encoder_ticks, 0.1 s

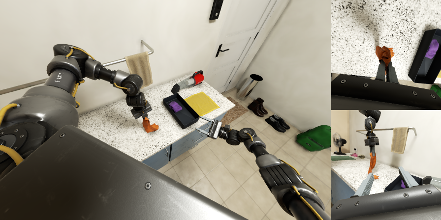R joints 41 14 -48 44 -63 48 158, 539 -10 439, 0 100 9, 93 -3 38, 70. L joints 89 49 -117 123 -64 -26 37, 435 326 441, 19 2 -98, 83 -54 15, 5. Torso joints 938. Base. Head 25 52. Camera 118 32 1039, 56 26 -79, 42 -91 0
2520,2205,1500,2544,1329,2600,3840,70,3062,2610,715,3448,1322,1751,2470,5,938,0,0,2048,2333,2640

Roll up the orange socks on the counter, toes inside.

2520,2205,1500,2545,1329,2599,3841,70,3044,2614,713,3460,1327,1724,2527,3,938,0,0,2048,2332,2640
